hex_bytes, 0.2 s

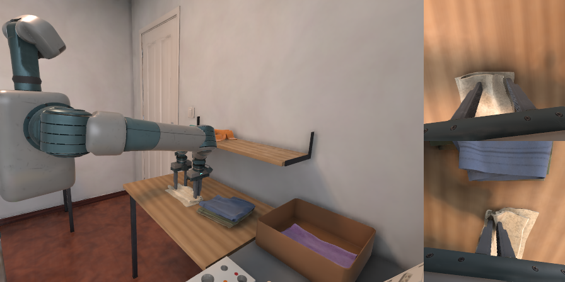R -65 540 1122, -4 99 11, -77 4 -64, 11. L -179 543 1260, -3 100 7, 77 -2 64, 61. Base. Camera 564, 1 19 98, 100 -4 0

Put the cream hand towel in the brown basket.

7FF80D812800800800EEC8008027F1800800800861800800800
